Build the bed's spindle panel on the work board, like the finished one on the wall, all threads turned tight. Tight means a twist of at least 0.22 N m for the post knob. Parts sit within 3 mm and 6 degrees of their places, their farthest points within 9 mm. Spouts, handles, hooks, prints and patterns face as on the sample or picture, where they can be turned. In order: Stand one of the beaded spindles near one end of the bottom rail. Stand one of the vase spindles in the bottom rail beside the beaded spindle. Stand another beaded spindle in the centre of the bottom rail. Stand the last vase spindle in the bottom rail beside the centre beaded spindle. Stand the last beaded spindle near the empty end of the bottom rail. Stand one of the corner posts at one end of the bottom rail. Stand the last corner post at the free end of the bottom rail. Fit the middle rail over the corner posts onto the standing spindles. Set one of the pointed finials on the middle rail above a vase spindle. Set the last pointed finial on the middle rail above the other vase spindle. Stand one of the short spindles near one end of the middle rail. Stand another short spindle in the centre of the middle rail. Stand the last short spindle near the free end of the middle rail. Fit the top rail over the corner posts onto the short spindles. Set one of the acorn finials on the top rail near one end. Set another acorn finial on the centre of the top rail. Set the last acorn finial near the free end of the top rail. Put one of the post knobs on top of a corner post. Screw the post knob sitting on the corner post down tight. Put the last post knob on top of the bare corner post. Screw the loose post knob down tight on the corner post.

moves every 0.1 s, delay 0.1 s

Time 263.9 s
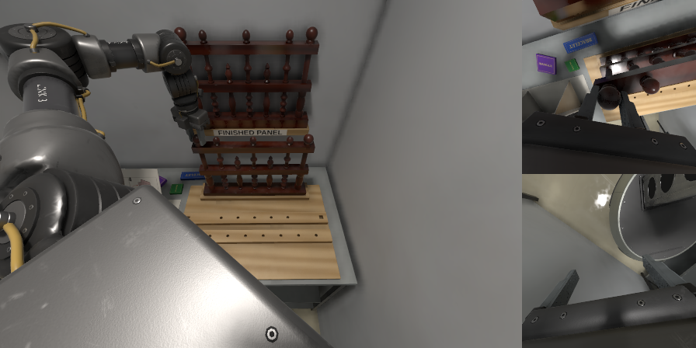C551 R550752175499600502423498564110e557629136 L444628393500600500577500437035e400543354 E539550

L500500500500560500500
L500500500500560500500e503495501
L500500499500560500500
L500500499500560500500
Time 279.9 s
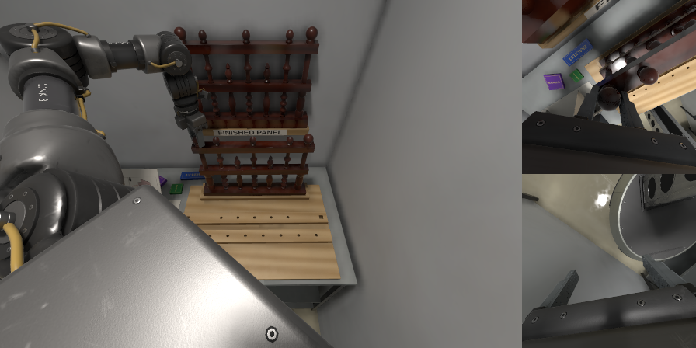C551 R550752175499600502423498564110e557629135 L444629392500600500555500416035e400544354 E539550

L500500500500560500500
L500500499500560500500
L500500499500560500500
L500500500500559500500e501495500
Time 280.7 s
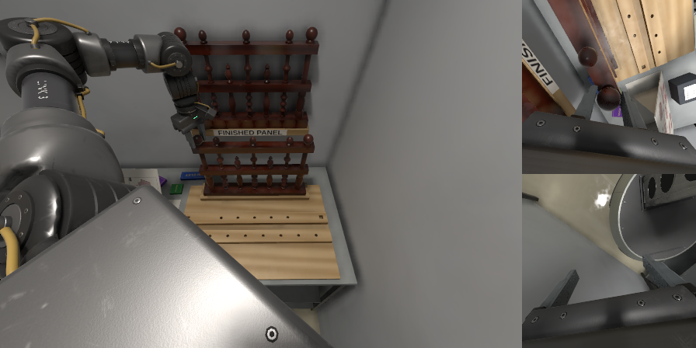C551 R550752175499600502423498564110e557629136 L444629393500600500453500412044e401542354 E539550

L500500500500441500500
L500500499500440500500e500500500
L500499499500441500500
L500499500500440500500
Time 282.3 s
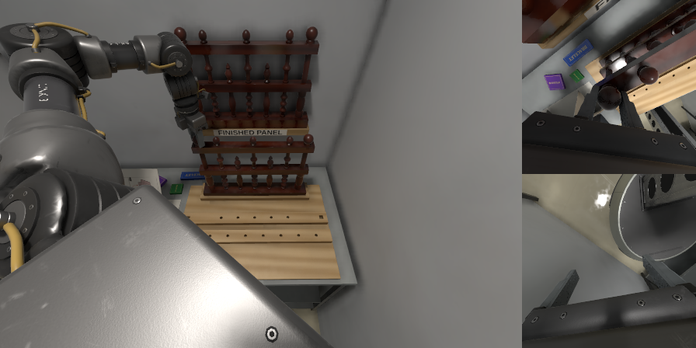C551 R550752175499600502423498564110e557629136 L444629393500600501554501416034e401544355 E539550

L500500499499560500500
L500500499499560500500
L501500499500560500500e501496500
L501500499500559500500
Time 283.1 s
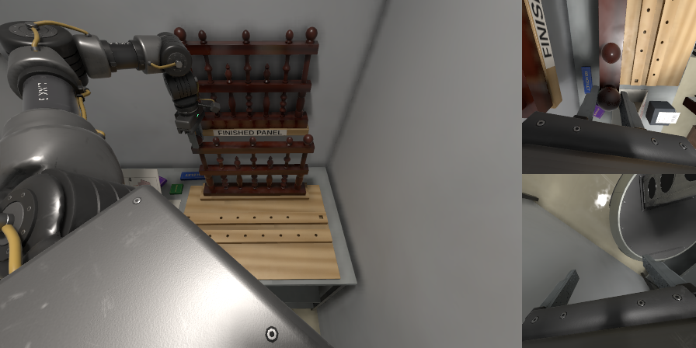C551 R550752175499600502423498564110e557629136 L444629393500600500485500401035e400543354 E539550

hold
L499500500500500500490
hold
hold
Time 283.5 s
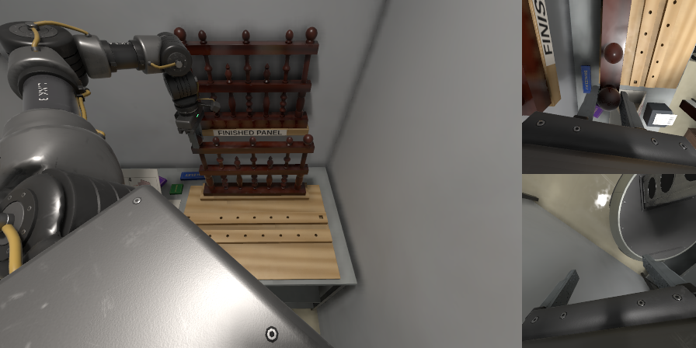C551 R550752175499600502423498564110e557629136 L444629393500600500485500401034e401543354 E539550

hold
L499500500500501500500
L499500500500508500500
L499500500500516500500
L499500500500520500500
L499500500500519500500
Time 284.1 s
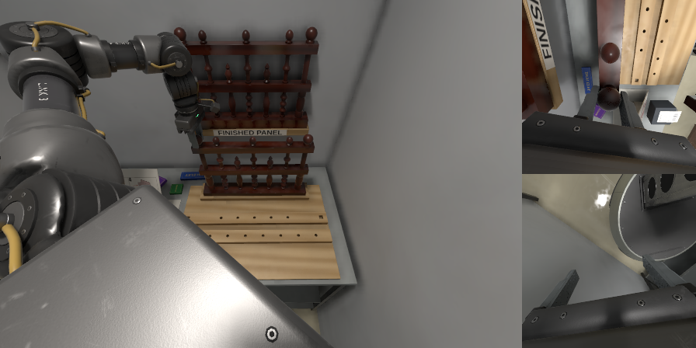C551 R550752175499600502423498564110e557629136 L444629393500600500472500404034e401543355 E539550

L499500500500512500500
hold
hold
L499500499500503500500
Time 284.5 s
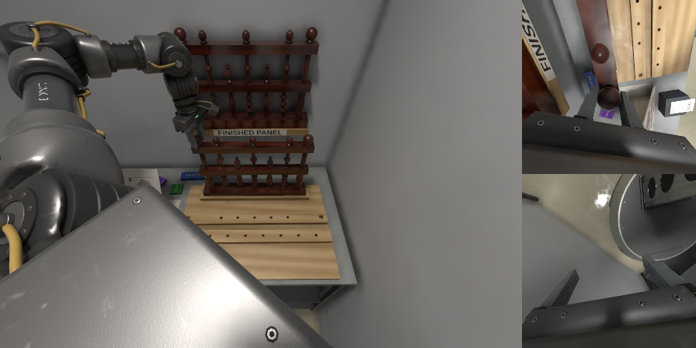C551 R550752175499600502423498564110e557629136 L444629393500600500460500408034e401543355 E539550

L499500499500507500500
L499500499500511500500
L500500500500510500500
hold
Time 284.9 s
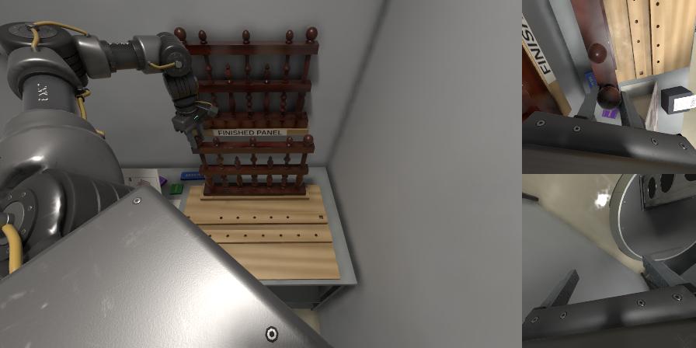C551 R550752175499600502423498564110e557629136 L444629393500600500452500412034e400543354 E539550

hold
hold
L500500500500506500500
L500500500500512500500
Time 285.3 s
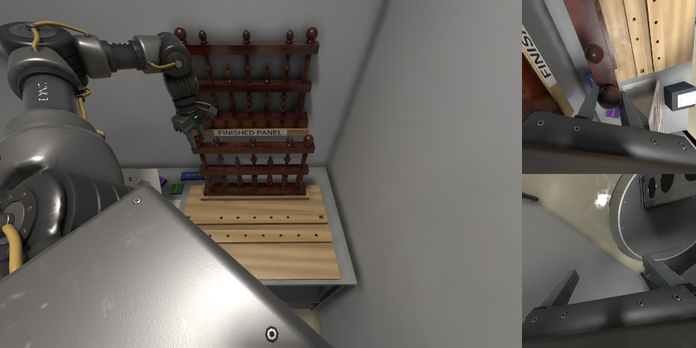C551 R550752175499600502423498564110e557629136 L444629393500600500449500414034e401543354 E539550

L500500500500515500500
L500500499500516500500
L500500499500516500500
L500500500500516500500
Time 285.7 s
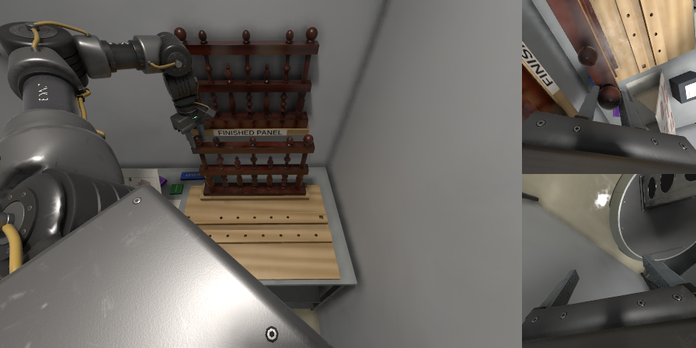C551 R550752175499600502423498564110e557629136 L444629393500600500434500425034e400543354 E539550

L500500500500511500500
hold
hold
L501500500500502500514
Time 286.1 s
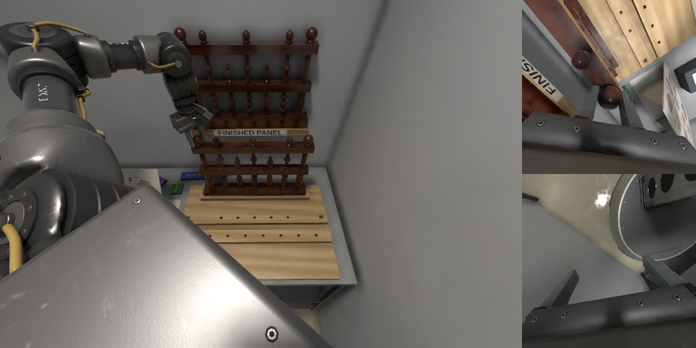C551 R550752175499600502423498564110e557629136 L444629393500600500426500432034e400543354 E539550

hold
hold
hold
hold
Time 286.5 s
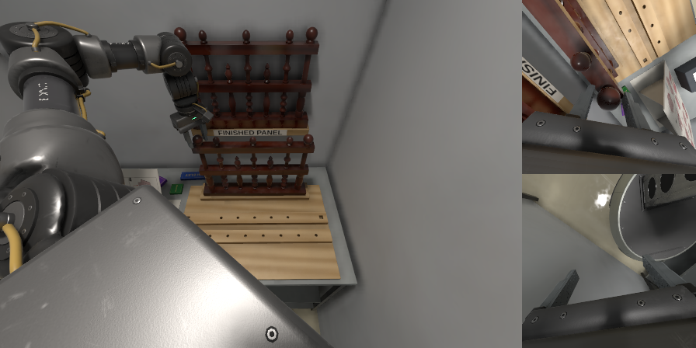C551 R550752175499600502423498564110e557629136 L444629393500600500425500433048e401543355 E539550

hold
L499497500
L500487500500495500500
L500475499500489500512e498489497
L500467495500485500500e496486495
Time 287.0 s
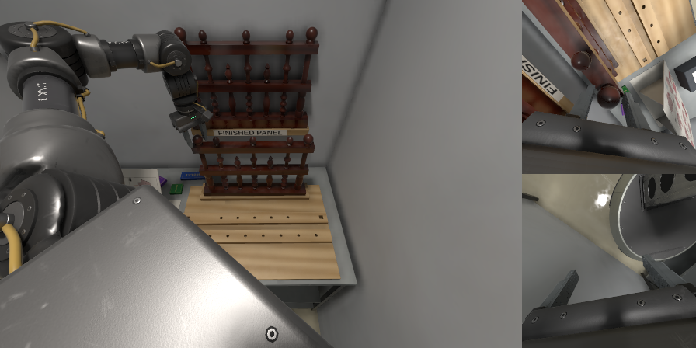C551 R550752175499600502423498564110e557629136 L444626393500600500428500430048e400542354 E539550

L500467488500482500500e495481493
L500477476500481501500e490485490
L500490466500481501500e486491488
L500506462500481500500e483504488
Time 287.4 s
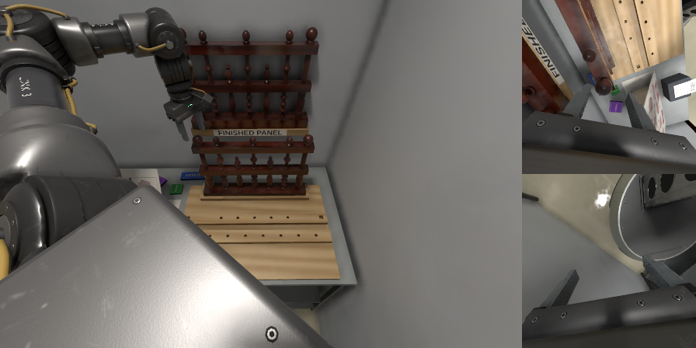C551 R550752175499600502423498564110e557629136 L444615386500600501447500415060e396536350 E539550

L500517463499480500500
L499528466499480500500
L498533468499480500500e487529494
L498536469500481499500e489530493
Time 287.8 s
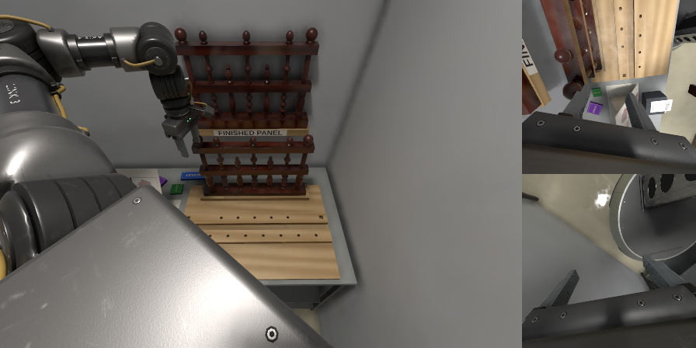C551 R550752175499600502423498564110e557630136 L444623372500600500472500404060e391544347 E539550

L498535470500481500500e491524495
L499531477500484500500e495515498
L499525484500487500500e498510499
L500515492500492499500e498506499
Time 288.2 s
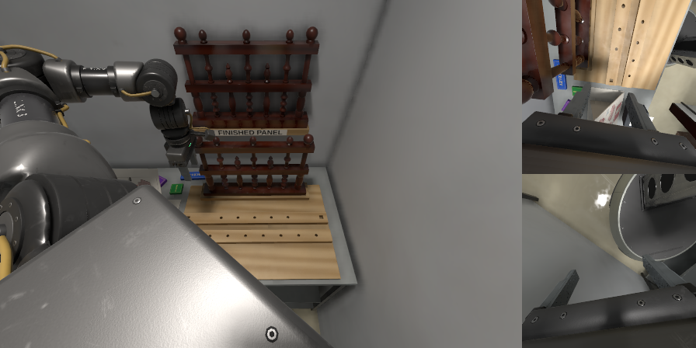C551 R550752175499600502423498564110e557629136 L443636362500600500496500400060e388551346 E539550

Le499503499
hold
hold
hold
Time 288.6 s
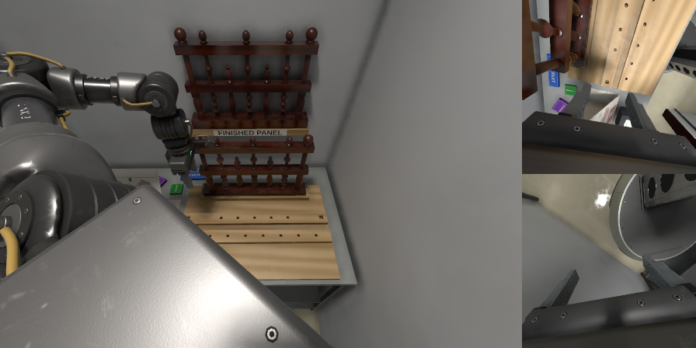C551 R550752175499600502423498564110e557629136 L443639360500600501501501400060e388552345 E539550

hold
hold
hold
hold
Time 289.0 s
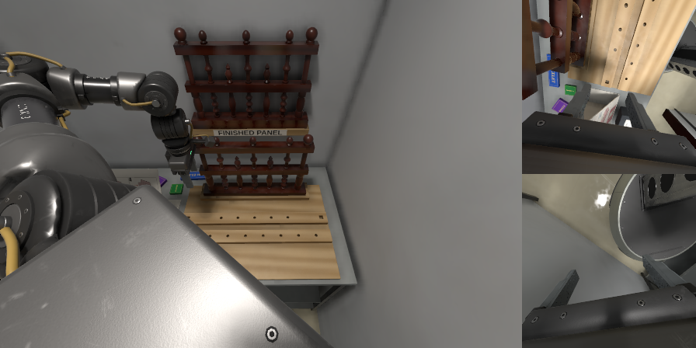C551 R550752175499600502423498564110e557629136 L443639360500600501501501400060e388552345 E539550

hold
hold
hold
hold
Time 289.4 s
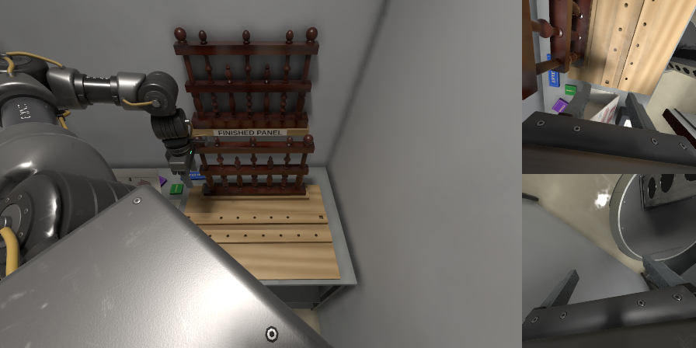C551 R550752175499600502423498564110e557629136 L443639360500600501501501400060e388552345 E539550

done
